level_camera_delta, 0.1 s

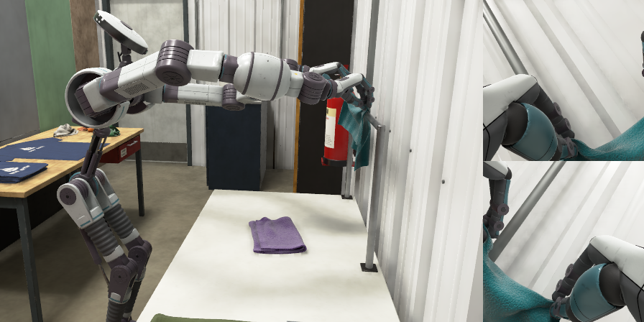R 442 197 1537, 68 67 29, 62 -74 25, 0, tips 26 45 155, 31 64 155, 5 56 152. L 421 168 1722, 73 67 -9, -67 74 9, 0, tips 26 -44 155, 31 -65 155, 6 -59 151. Base. Camera 1502, 0 26 97, 100 0 0

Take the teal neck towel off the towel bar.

R498499489500501500500t501542481i496476488m501495497 L499500494500500500500t500461483i498523489m501504498 B500500500
